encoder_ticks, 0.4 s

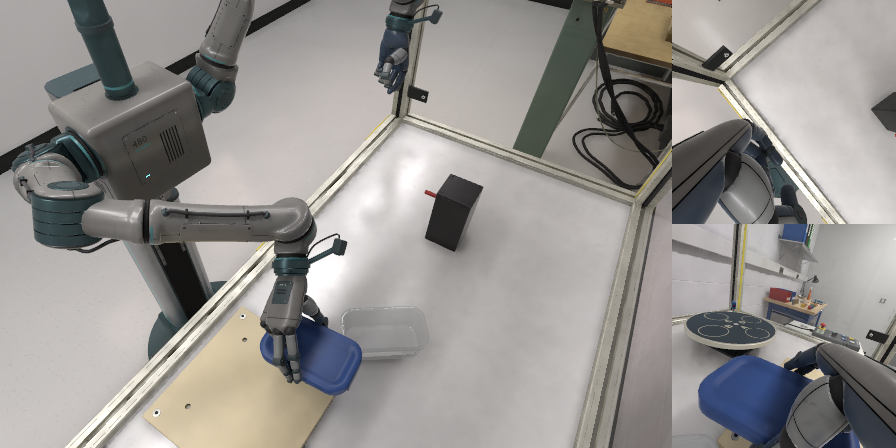R joints 114 16 60 78 29 111 -73, 688 -131 1026, 49 -7 -87, 22 -95 20, 90, tips 19 -2 122, 24 104 119, 5 102 123, -8 28 64, -17 31 57. L joints 169 22 -31 77 39 -109 97, 451 430 1176, 12 -81 -57, 6 -57 82, 10, tips 18 -27 104, 18 -68 105, 6 -36 86, -9 -31 79, -18 -32 70. Torso joints 783. Camera 913 -362 1715, -40 53 -75, 78 62 2
3347,2232,2736,2934,2382,3308,1214,90,19,-2,122,24,104,119,5,102,123,-8,28,64,-17,31,57,3974,2297,1692,2925,2490,809,3153,10,18,-27,104,18,-68,105,6,-36,86,-9,-31,79,-18,-32,70,783

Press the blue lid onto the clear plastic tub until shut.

3294,2126,2738,2714,2411,3288,1151,76,20,12,123,24,97,121,5,94,124,-8,28,62,-16,31,57,3975,2296,1692,2927,2490,810,3153,11,17,-27,104,17,-68,105,6,-36,86,-9,-31,78,-18,-32,71,783
